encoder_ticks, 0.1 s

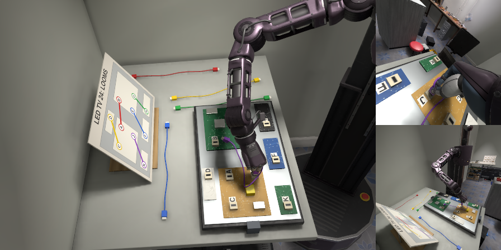R joints 49 60 -78 85 105 -41 -47, 451 -240 105, -13 4 -99, 56 83 -4, 0, tips 12 33 105, 14 43 105, 5 38 53, -9 36 47, -18 35 43. Torso joints 827. Base. Camera 1019 -71 1040, -50 -38 -78, -55 83 -6
2609,2726,1157,3011,3238,1581,1512,0,12,33,105,14,43,105,5,38,53,-9,36,47,-18,35,43,827,0,0,2048

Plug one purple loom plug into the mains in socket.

2611,2723,1158,3005,3242,1574,1513,0,15,49,99,17,28,99,5,38,53,-9,37,47,-18,35,43,827,0,0,2048
